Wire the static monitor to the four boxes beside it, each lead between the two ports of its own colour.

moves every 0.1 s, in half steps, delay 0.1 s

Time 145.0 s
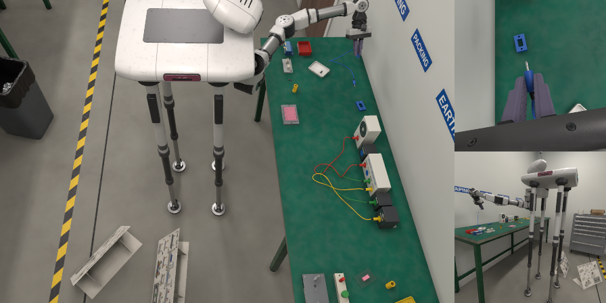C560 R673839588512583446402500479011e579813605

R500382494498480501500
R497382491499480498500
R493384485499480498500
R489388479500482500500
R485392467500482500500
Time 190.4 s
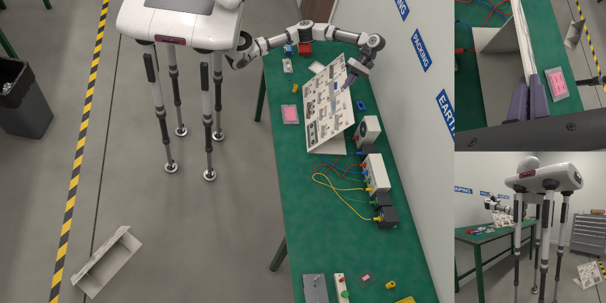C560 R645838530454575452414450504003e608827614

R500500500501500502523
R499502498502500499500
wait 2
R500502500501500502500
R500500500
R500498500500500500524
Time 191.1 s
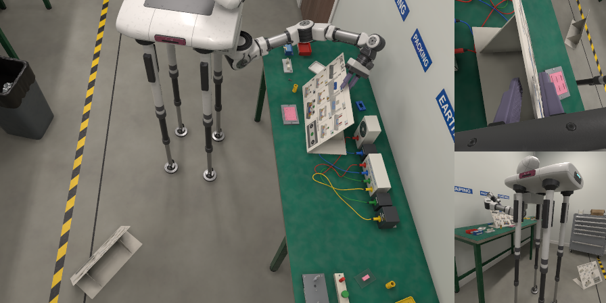C560 R645838530454575452413450504026e608827613

R505492504
R511482512
R520462523
R525440532498500501500
R509426529494496501500
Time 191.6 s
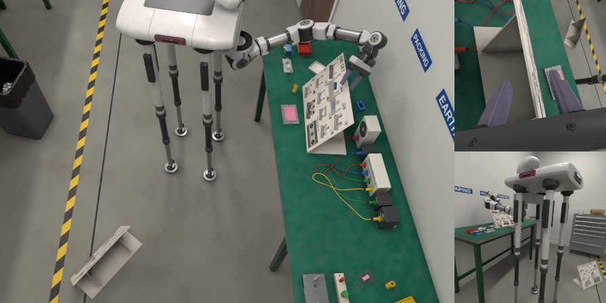C560 R648833533455575452413450504050e608823611

R482420517487492501500
R463428507484490500500
R462442501485492501500
R474466498489494501500
hold
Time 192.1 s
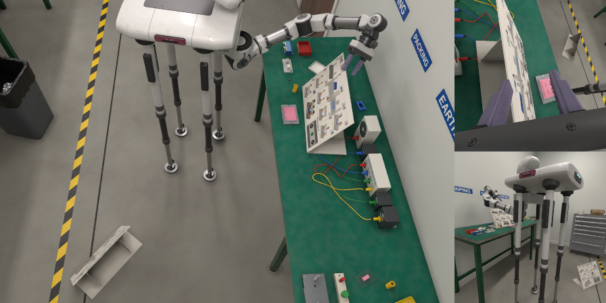C560 R644817537457570442413450504050e605819617

R497498499
hold
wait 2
B500497496
B501493490
B502488482
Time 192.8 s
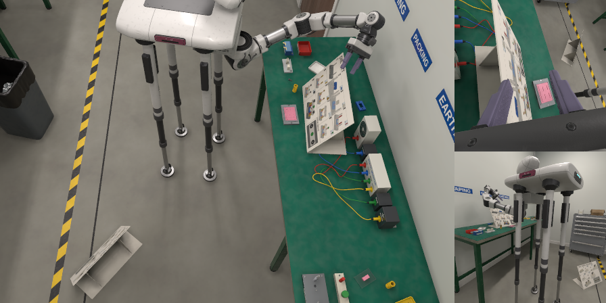C560 R642815535457568440414450504050e604819616

B503484474
B503479467
B503474460
B504470455
B504467449
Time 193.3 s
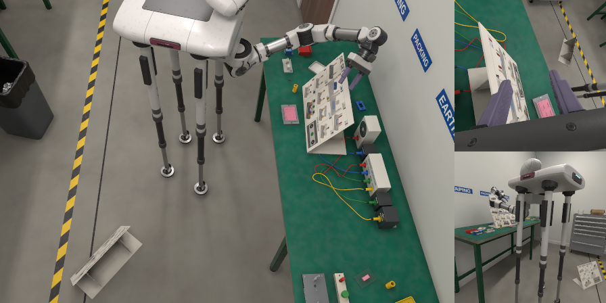C560 R635815510452568444414450512050e605819596

B504463444
B504460439
B505458435
B505456431
B504454429
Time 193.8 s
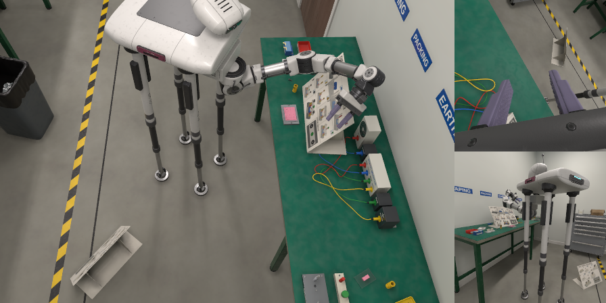C560 R609815453441568457419450531050e598819538

B504453428
B505452427
B505452426
B505453427
B504454429
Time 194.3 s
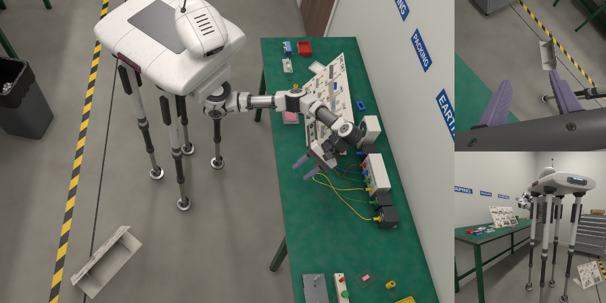C560 R570815403433568471428450549050e581819493

B504455431
B504457434
B505460438
B505463442
B504466447
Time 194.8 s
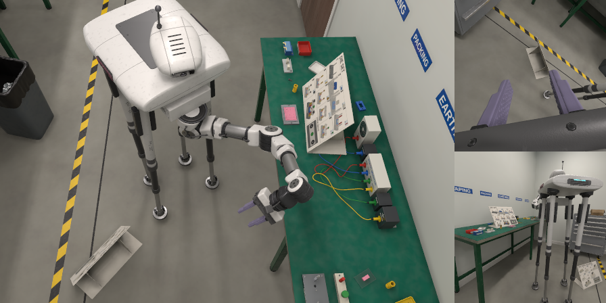C560 R518815361428568488442450564050e550819446

B503469453
B503473459
B503478465
B503483472
B502487480
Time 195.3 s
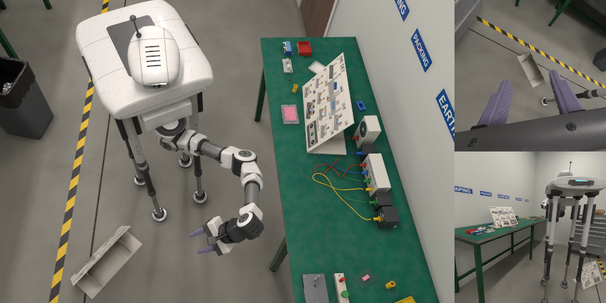C560 R478815341427568500453450573050e524819419

B501492488
B501496494
hold
hold
hold
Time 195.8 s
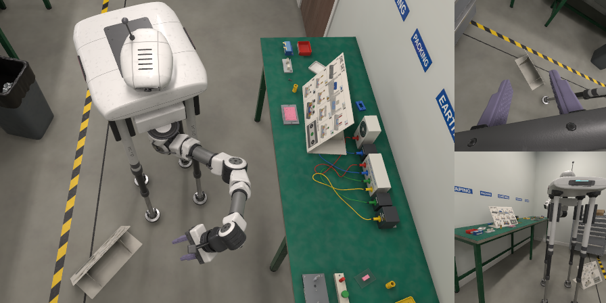C560 R468815336427568503456450575050e516819413

hold
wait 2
R490504505
R477510512
R458522523
R446538528500496500500
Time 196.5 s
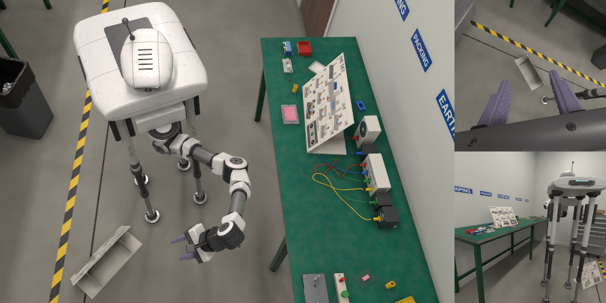C560 R465816338427568503456450575050e518821415

R433558533502494498500
R429574537502492496500
R429586537502490496500
R433592533502488498500
R437596531502488498500
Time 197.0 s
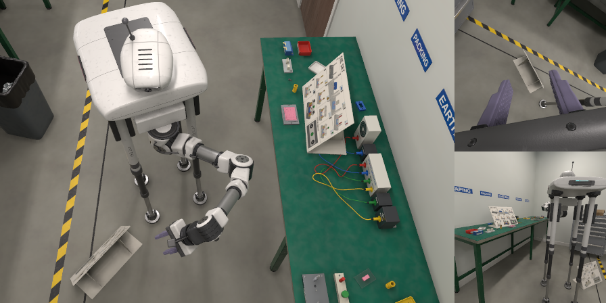C560 R448833347429570499450450571050e525831423

R440598530502488496500
R442600530504488496500
R442600530504488496500
R444602530504488496500
R444600528502488496500
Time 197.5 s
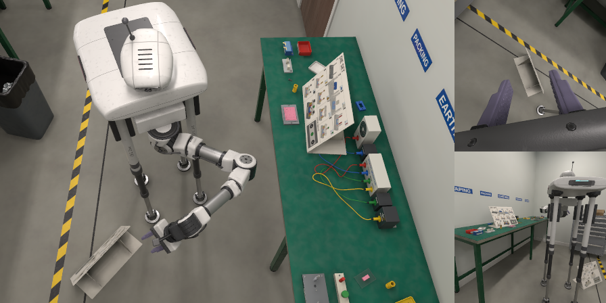C560 R432858355431572494442450564050e528838427

R444600528502488496500
R442600530502488496500
R444602530502488496500
R444602528502490498500
R444602528502492498500
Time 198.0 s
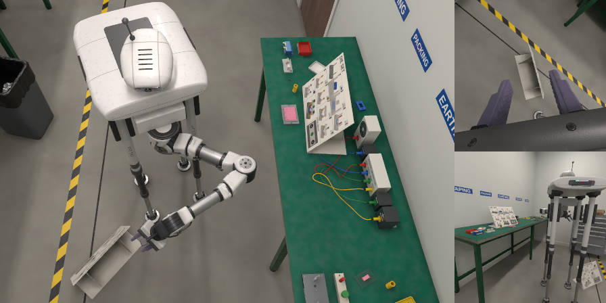C560 R418883362434574488434451556050e527842425

R444600530502494498500
R444600530502496498500
R444600530
R444602530
R444602530
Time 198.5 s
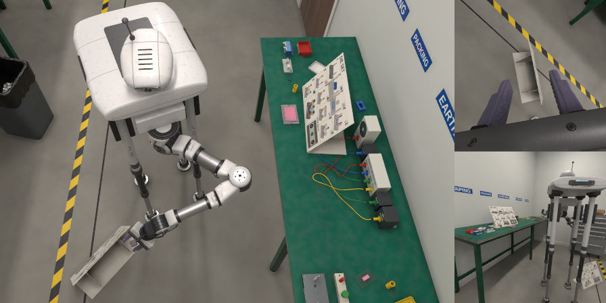C560 R405906369435575487432450553050e522846416

R444602530
R444602530
R446600528
R446602528
R446602528
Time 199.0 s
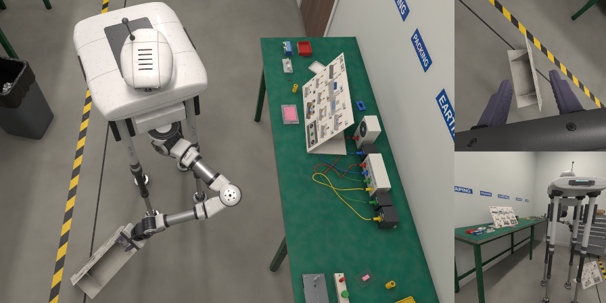C560 R389934378435575487432450553050e511871407

R446602530e450602504
R446602530e447594508
R446602530e445590512
R446602528e443588518
R446602528e440582522
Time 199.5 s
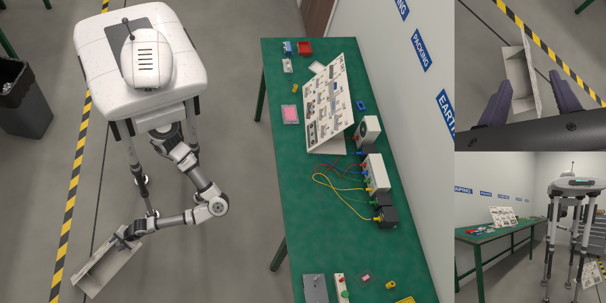C560 R374960385435575487432450553050e497895409

R448604528e438576525
R448604528e436572527
R448604526e434568529
R450604526e432562529
R454606525e431556531
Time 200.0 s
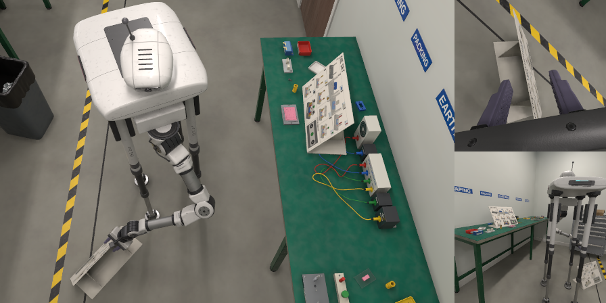C560 R361986392435575487432450553050e481912416

R456608523e429552533
R460610519e427548533
R467610518e427548543
R479602512
R485586509
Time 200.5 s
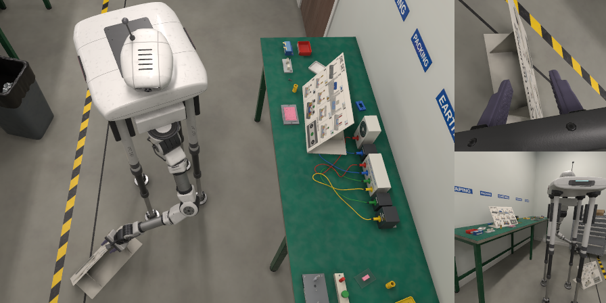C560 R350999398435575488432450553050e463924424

R492562501
R496542500
R500520498
hold
hold
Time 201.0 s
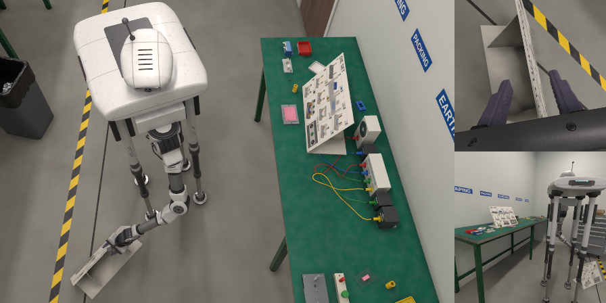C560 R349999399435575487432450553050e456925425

hold
R494504498500500500480
R486512495
R476524494
R469534492
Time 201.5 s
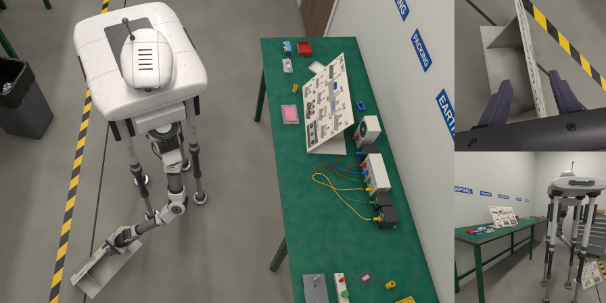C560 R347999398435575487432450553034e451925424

R465538491
R465536489
R470528494
R478518494
hold
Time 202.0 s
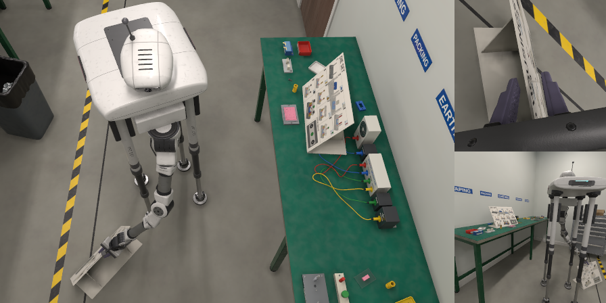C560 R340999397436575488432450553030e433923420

R496502498
hold
R500500500498500500470
hold
hold
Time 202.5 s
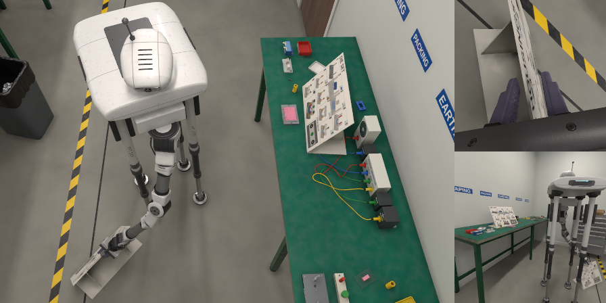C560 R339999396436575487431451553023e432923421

hold
hold
hold
hold
hold
R500496500e498494502
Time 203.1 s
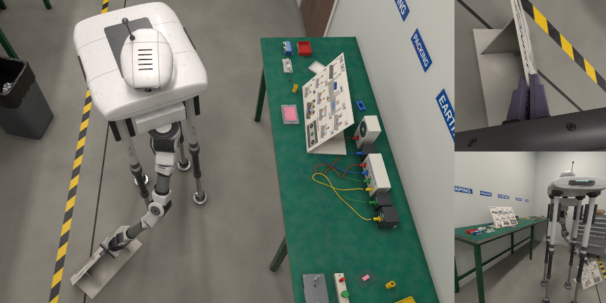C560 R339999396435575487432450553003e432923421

R500484500e498482502
R500466500e500466500
R500448500e510458499
R500438500502498502500e522458502
R500444502e516458501
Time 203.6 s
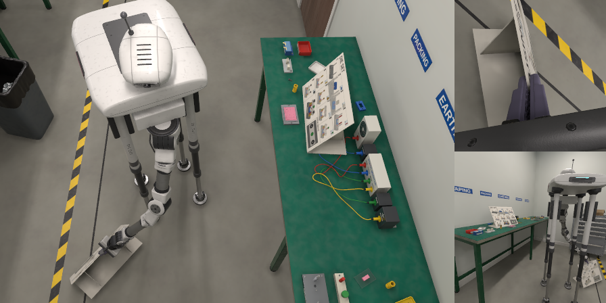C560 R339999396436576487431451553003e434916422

R500452500e506456500
R500456502e498454498
R500462500e488450495
R500476502e482460495
R500492500e484480495
